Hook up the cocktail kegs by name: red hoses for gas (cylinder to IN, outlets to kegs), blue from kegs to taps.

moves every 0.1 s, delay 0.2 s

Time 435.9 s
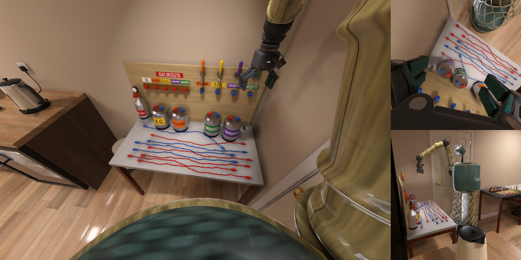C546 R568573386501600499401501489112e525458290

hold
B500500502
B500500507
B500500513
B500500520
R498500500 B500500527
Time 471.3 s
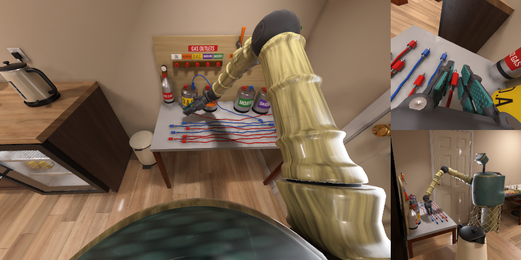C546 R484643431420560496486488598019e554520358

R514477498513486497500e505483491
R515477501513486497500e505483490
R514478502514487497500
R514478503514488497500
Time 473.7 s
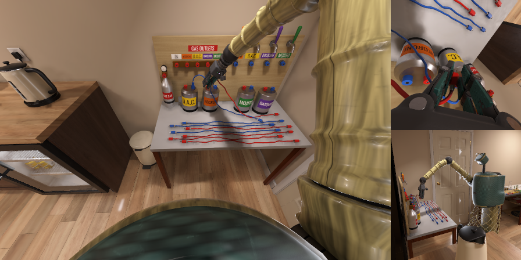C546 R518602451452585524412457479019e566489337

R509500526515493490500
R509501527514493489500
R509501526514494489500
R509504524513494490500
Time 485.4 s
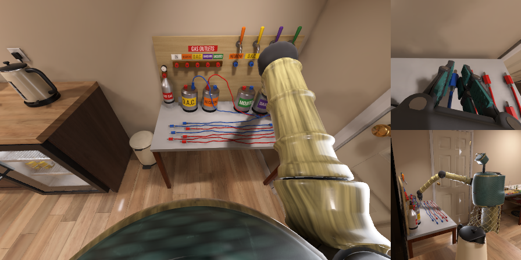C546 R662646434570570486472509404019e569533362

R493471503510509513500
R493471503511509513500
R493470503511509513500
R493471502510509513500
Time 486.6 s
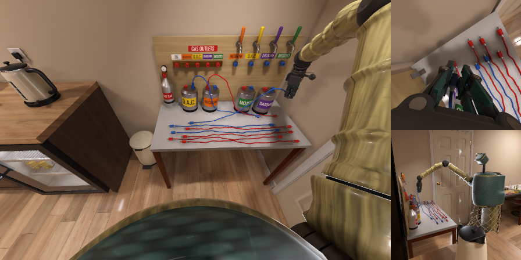C546 R653610439519598509428520433019e601499335

R494484513511509513500
R494487517511509513500
R494490520511509513500
R494493524511509513500
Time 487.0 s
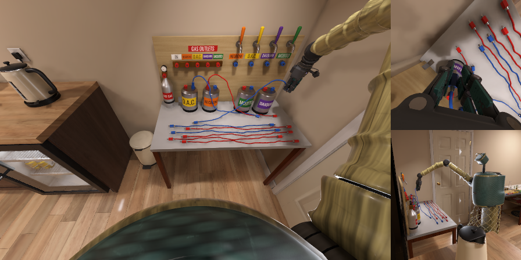C546 R651604444504598521418515445019e608498330

R494496526511509512500
R494499527511508512500
R494501528511509513500
R495503527511509512500
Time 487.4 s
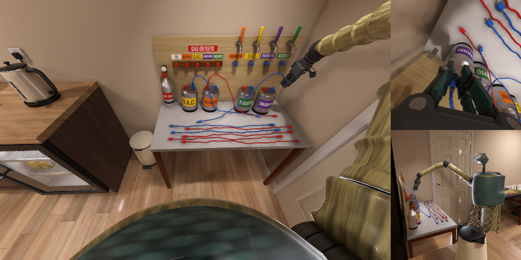C546 R648602455490593537409507459019e617503328

R496506524510508511500
R497513516508505508500
R498517508505503505500
R499513502
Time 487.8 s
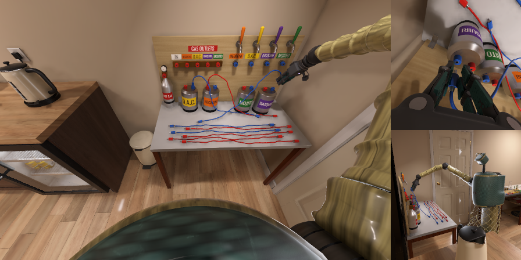C546 R646604465480584551405495470019e624511329

hold
hold
hold
hold
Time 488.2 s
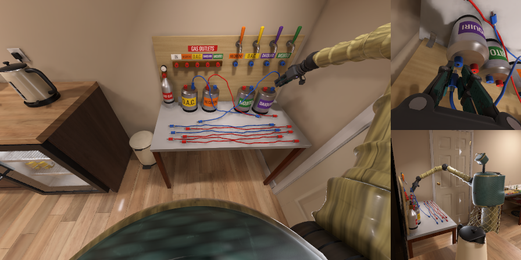C546 R646608467478582554404493472019e627515329

R497505499501500497500
R494509499502500495500
R494508499501500496500
R497506500
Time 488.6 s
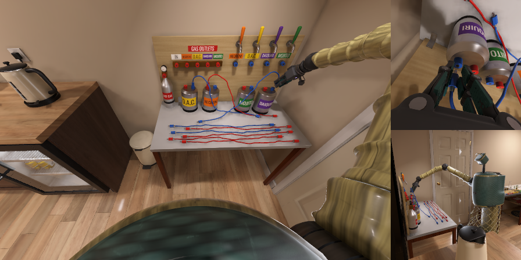C546 R645610467481582554404496472019e627515329

R499506500
R499507500
R499508499
R498509499
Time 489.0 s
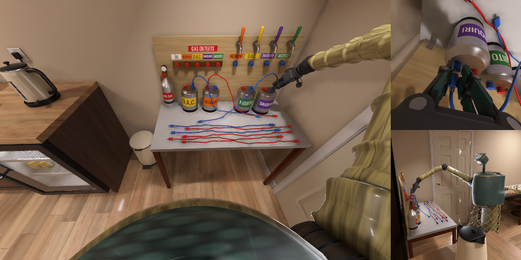C546 R644613467483582555404499472019e626515330

R499508498499500500500
hold
hold
R499514498496499500500
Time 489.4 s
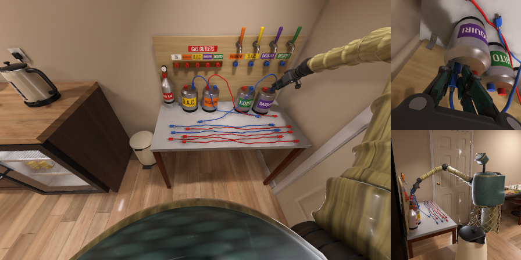C546 R644614467483581556404499472019e627516330

R498521498
R498523497495499500500e495510510
R498527497494499501500e493512513
R497526498
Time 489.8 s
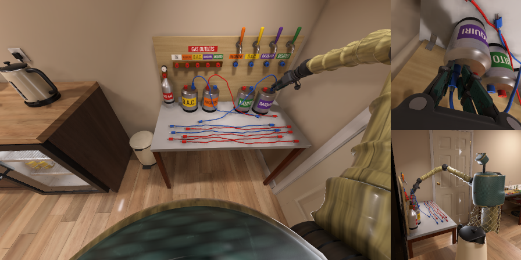C546 R645616468483581556404500472019e628517331

R497523498
R498517498495499500500
R498510499497499500500
R499504499498499500500
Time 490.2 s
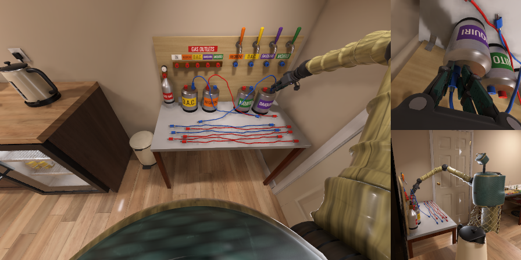C546 R645617468483581556404499472019e627517332

R499499500
R499498500499500500500
R500498500
hold
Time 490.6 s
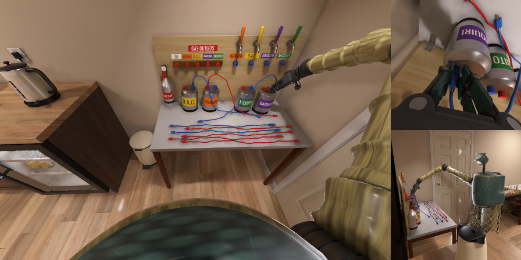C546 R644616467483581555404499472019e626516330

hold
R500498499500500500515
hold
hold
hold
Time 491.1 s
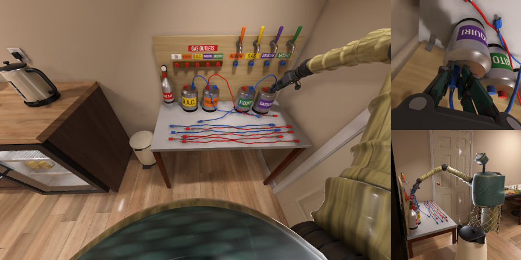C546 R645616467483582555404499472020e627516330

R500495496
R502487490
R501479481498497501500
R498476471494493504500
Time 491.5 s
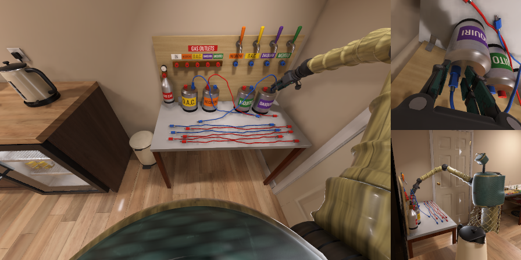C546 R645615465483582555404499472034e627514328

R495478469490490506500
R492483471488488507500
R490488474487486506500
R491490475486486505500
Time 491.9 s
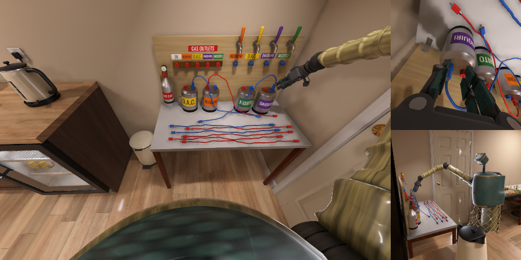C546 R645606456474584547407492464034e630509323

R492492475486486504500
R493495476486485503500
R494499479486485501503
R495502481485486498500
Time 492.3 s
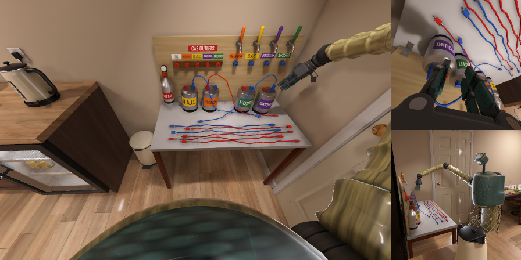C546 R641602444461589524417476450034e630510323

R496505482485486496500
R497507483486487494500
R498509485486487492503
R500510487487488491500
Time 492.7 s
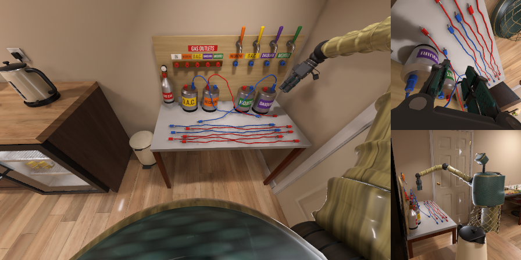C546 R640602436460592497427466440037e625513329

R500511488488489490500
R501511488488489488500
R501512490488489487503
R502513491489489487500
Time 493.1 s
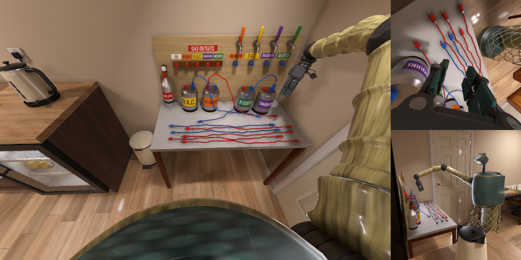C546 R640607430477593471435463434040e614516339

R503514491489489487500
R504515491490489486500
R503517493491490486504
R502518495492490486500
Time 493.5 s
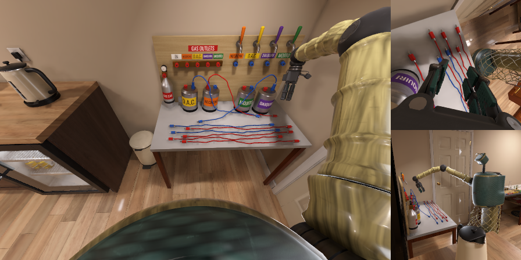C546 R642612426498590456438464430043e605518345

R502521496493489485500
R501523497494488484500
R500525498495488485504
R499528500496488485500
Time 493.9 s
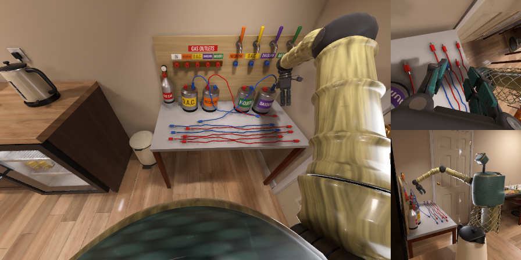C546 R643621423527580447443469424047e590522353

R499530501498487485503
R497531503501487487500
R496530503503487488500
R496528502504487489500
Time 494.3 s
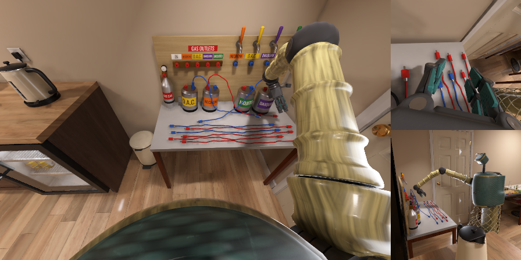C546 R644632423550570449450475417054e580526358

R496527501506487490504
R496526500508487490500
R497521498508489491500
R497516497507491493500
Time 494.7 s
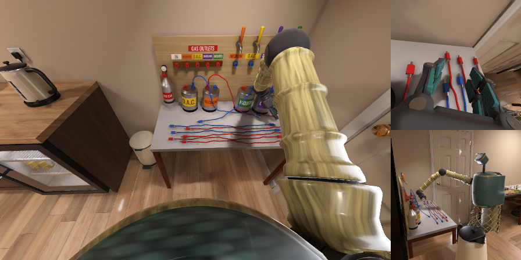C546 R642646424571562467466489406058e562531362

R498510498505494496500
hold
hold
hold
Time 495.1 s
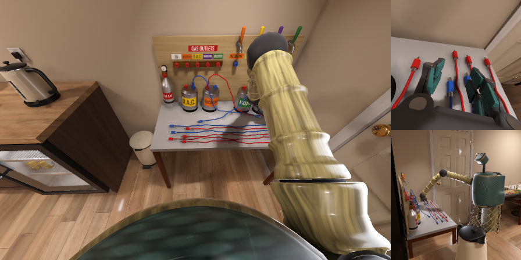C546 R642652424580557481477500403058e554532363

hold
R499509500500499499476
R499517501
R499519502
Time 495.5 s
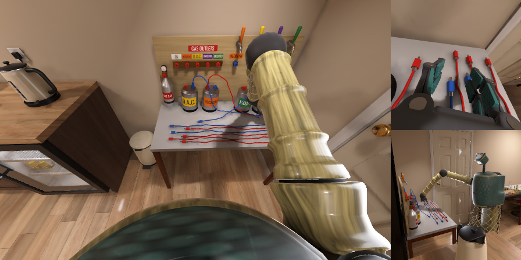C546 R642652424579558481477500403058e554532363

R500514504
R501507505
R502503507
R501505506
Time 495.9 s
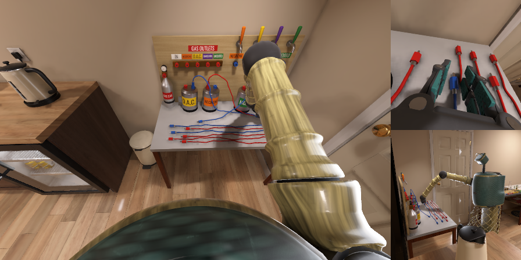C546 R642660425580557482478500403034e553540365

R501509503
R500508502
R500506502501499500465
hold
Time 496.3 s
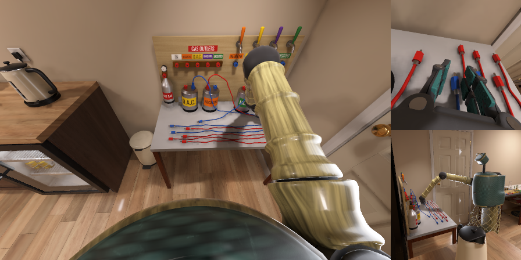C546 R642661427580557481478499403034e555542366

R500499499501500500500
hold
hold
hold
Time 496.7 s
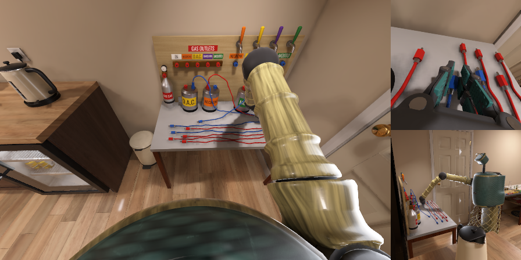C546 R642663427580557482478500402017e554543366

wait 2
R499488500501501502500
R498475501503502504500
R495463502506503507500
R492458502507505510500
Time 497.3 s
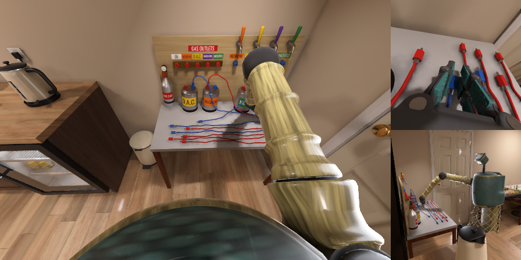C546 R642661427580558482478501403017e555541365

R489459504509506513500
R487464506510507514500
R486466506510507514500
R485467506510507514500
